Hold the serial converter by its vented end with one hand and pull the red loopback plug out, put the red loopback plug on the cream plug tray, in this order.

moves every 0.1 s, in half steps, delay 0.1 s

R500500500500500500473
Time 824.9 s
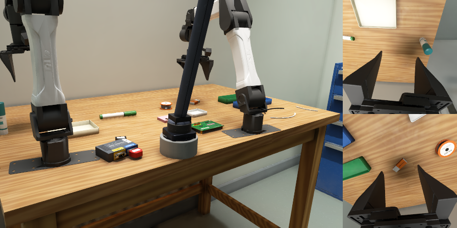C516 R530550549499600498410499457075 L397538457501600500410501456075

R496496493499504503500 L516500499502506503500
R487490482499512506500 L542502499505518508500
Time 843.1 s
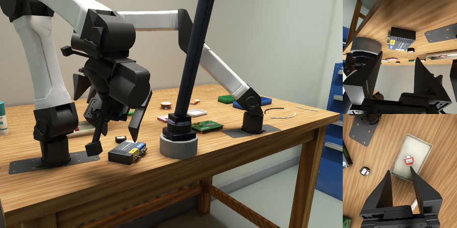C516 R435551455480592466408494538044 L473558411518570569403499526073

hold
hold
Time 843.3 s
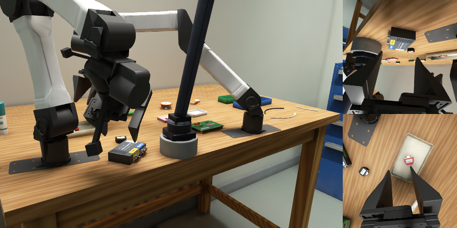C516 R435552455480592466408494538044 L473558411518570569403499526073

R497488507
hold
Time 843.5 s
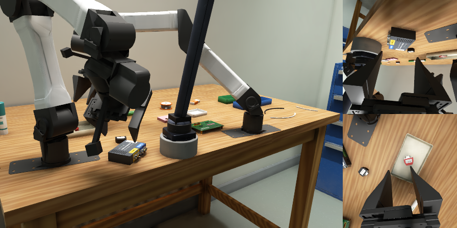C516 R435551455480592466408494538044 L473558411518570569403499526073

hold
hold
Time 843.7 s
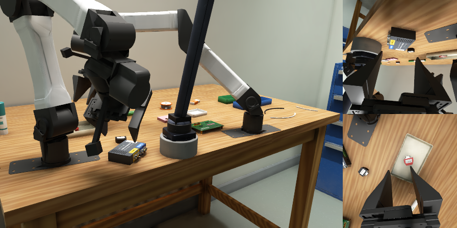C516 R435552455480592466408494538044 L473558411518570569403499526073

hold
hold
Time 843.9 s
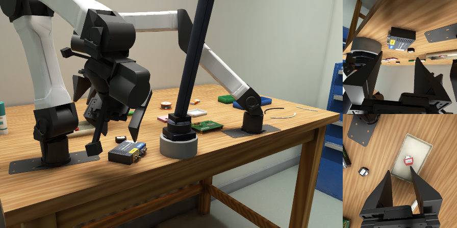C516 R435552455480592466408494538044 L473558411518570569403499526073

done
